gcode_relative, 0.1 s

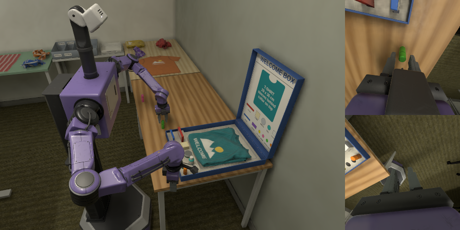R 431 -335 202, 0 0 -100, -10 -99 0, 30. L 357 301 72, 0 0 -100, -97 -24 0, 37. Base. Camera 428 -966 1056, 0 80 -59, 100 0 0

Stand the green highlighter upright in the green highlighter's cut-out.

T2 G91 G1 X0.1 Y0.2 Z-3.3
